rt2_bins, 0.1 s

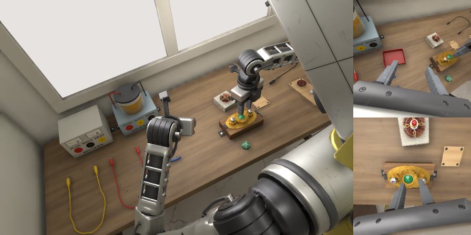R 398 -89 96, 0 0 -100, 15 -99 0, 31. L 425 152 173, 52 -46 -72, -66 -75 1, 66. Base. Camera 4 308 737, 61 -20 -77, -49 -86 -16

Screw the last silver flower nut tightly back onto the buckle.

0 128 121 127 128 128 166 184 128 128 128 128 128 128 102 128 128 128
